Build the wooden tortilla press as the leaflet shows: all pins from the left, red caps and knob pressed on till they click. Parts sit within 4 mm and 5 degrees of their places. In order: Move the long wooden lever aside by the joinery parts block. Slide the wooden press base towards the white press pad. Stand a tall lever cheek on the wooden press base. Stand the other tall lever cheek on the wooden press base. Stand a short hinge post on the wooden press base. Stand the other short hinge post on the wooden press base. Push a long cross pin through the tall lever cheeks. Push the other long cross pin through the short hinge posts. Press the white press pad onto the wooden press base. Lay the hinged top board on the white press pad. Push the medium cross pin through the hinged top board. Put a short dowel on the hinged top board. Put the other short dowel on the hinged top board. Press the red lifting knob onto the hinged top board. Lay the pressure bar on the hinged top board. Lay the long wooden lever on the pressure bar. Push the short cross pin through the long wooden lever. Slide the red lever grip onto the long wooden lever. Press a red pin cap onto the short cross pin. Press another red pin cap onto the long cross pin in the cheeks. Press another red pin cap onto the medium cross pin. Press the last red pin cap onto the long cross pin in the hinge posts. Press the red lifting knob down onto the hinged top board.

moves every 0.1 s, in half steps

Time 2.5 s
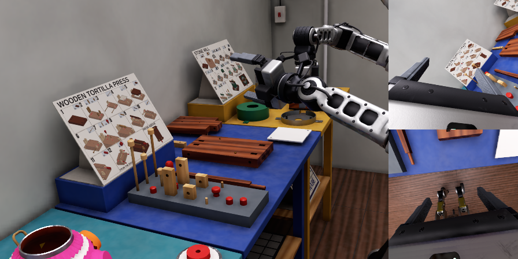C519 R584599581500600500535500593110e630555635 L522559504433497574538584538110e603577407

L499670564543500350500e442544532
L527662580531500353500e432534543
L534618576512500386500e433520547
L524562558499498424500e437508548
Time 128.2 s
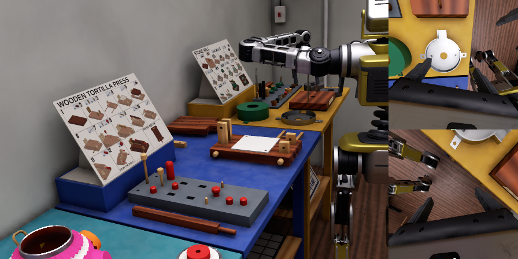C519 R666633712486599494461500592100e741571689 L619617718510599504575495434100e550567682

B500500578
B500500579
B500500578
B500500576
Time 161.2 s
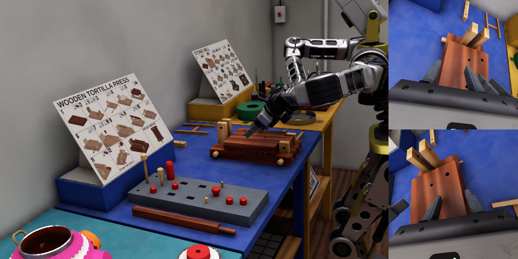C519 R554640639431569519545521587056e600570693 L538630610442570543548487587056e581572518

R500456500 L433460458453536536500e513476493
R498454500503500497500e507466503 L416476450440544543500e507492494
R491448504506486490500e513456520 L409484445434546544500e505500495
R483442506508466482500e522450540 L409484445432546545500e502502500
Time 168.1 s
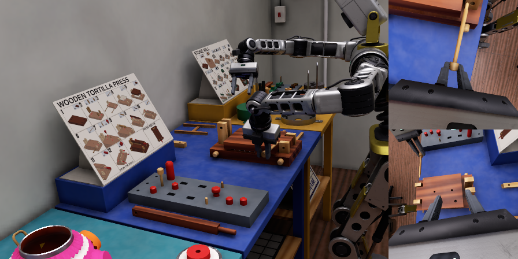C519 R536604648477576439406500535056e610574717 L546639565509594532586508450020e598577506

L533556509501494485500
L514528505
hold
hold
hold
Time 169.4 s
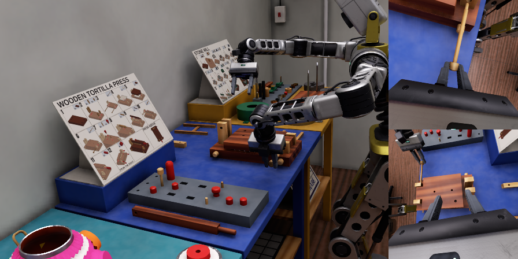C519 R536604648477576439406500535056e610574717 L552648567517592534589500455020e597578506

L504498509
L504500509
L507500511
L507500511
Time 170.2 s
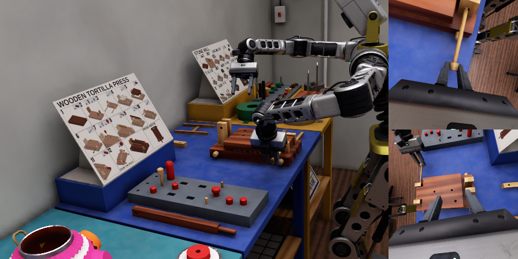C519 R536604648477576439406500535056e610574717 L554648571517592534589500454020e597578506

L505500511
L505500511
L507500511
L507500511
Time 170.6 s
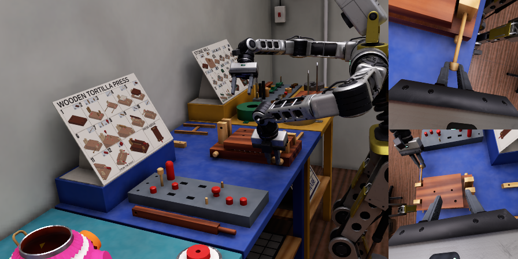C519 R536604648477576439406500535056e610574717 L555648573517592534589500454020e596577507

L504500509
L504500509
L505500511
L505500511
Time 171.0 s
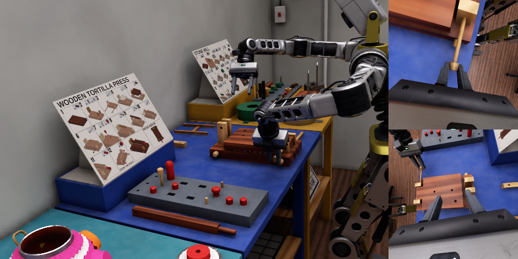C519 R536604648477576439406500535056e610574717 L557648576517592534589500454020e595577507

L504500509
hold
hold
hold
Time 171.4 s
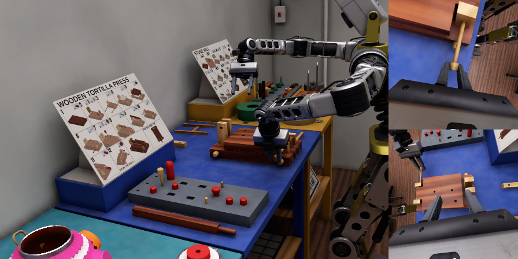C519 R536604648477576439406500535056e610574717 L557648577517592534589500454020e595577507

L507500513
L515500527
L519500539
L522500540e481490515
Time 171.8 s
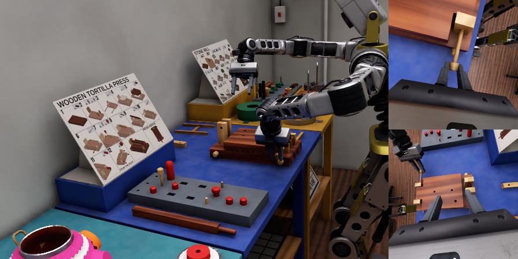C519 R536604648477576439406500535056e610574717 L560648582517592534589500454020e593577509

L522500542e477486518
L522500542
L522500540
L521498538
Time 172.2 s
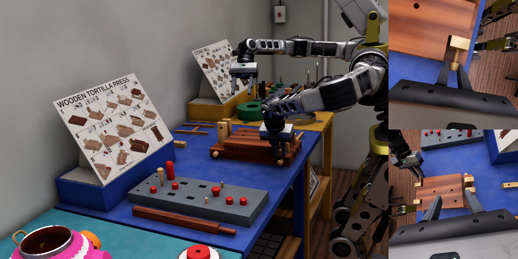C519 R536604648477576439406500535056e610574717 L565648591517593534589500454020e588575512

L516500533
L511500522
L507500511
hold
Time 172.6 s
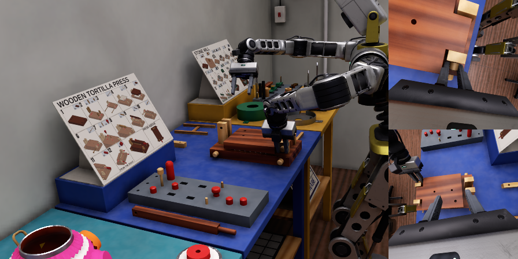C519 R536604648477576439406500535056e610574717 L567648596517592534589500454020e585574515

hold
hold
L500500500500500500510
L500500500500502500504
hold
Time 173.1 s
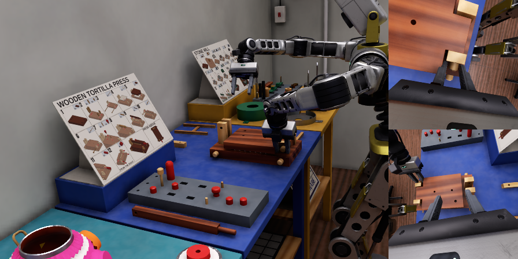C519 R536604648477576439406500535056e610574717 L567648596517592534589500454024e585574515

hold
hold
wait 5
L494472491
L487446478
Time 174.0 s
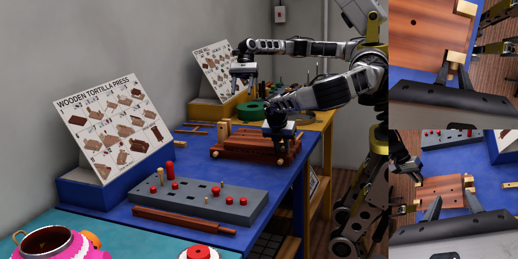C519 R536604648477576439406500535056e610574717 L567646595518592534589500454024e586574514

L471442466497502503500
L454452453493504504500
L432470438489508507500
L417484425488510511500
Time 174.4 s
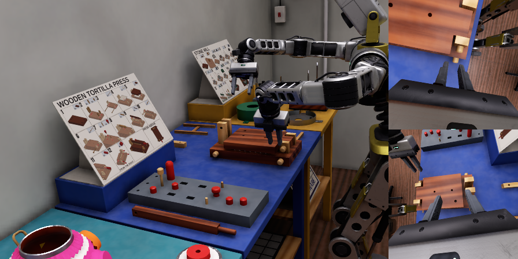C519 R536604648477576439406500535056e610574717 L557636585515594529587501451024e590573511

L411492418486512511500e495490505
L409496419484512512500e486488511
L407496419484512512500e483488514
L407496419484512512500e476488520
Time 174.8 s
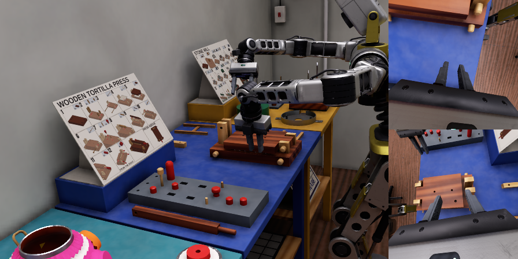C519 R536604648477576439406500535056e610574717 L538634568510598518582503443024e588571512

L407496417484514510500
L407498417482514510500
L407502419482512510500
L412506424484512510500
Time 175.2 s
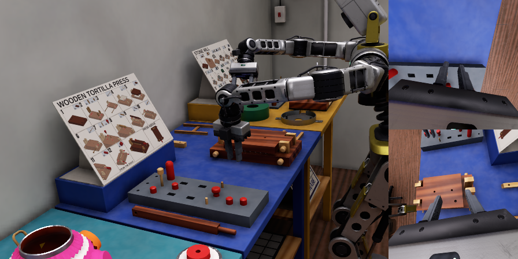C519 R536604648477576439406500535056e610574717 L518634550504600506576501435024e581569518

L435520443488510509500
L461530466491506506500
L482522486
L493510496
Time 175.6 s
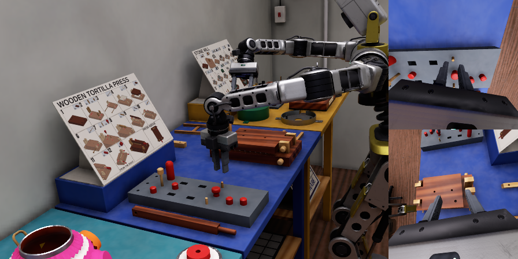C519 R536604648477576439406500535056e610574717 L508638542501600500573500432024e577571523

hold
L500500500
L500500502500500500514
hold
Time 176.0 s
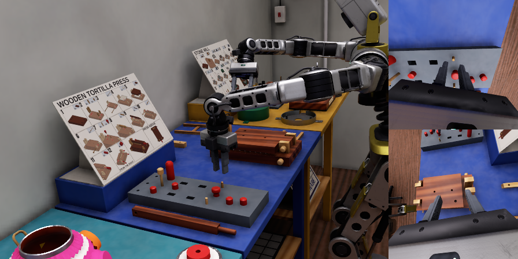C519 R536604648477576439406500535056e610574717 L508638542500600500573500432038e577571523

hold
hold
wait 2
L502518500e499498502
L502534500
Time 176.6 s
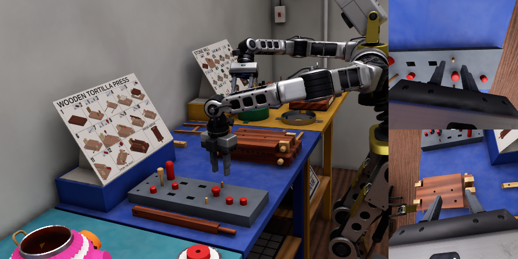C519 R536604648477576439406500535056e610575717 L509641542500600500573500432038e576571523

L500544500
L500548502
L500540500
L500526500500500502500
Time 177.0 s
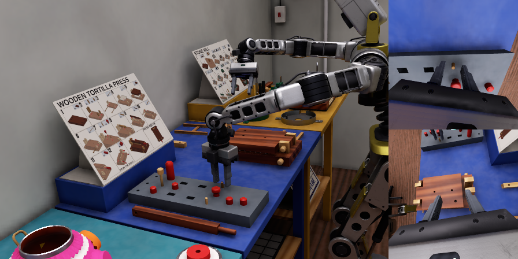C519 R536604648477576439406500535056e610575717 L508650542500600500573500432038e575574525

L500512500
L500504500
hold
hold
L500500500500500500462
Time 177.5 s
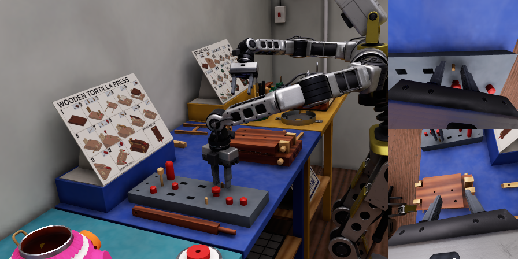C519 R536604648477576439406500535056e610575717 L508651542500600500573500432038e575574524

hold
hold
hold
hold
hold
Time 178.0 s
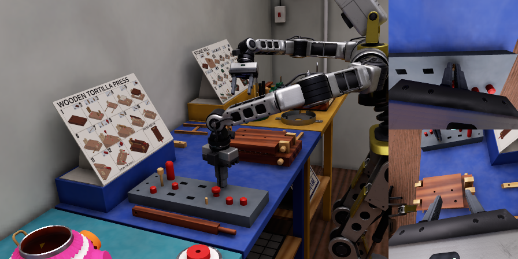C519 R536604648477576439406500535056e610575717 L508651542500600500573500432007e575574524

L500480500
L500460500
L500454500
L500462500
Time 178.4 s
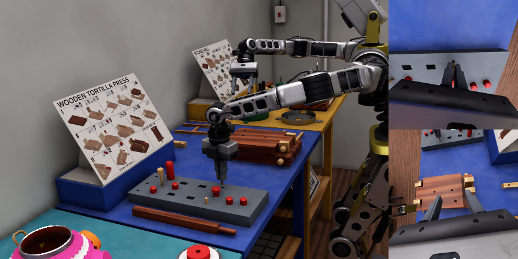C519 R536604648477576439406500535056e610575717 L508644542499600500573501432007e576572523

L500470500
L500478500
L500488500
hold
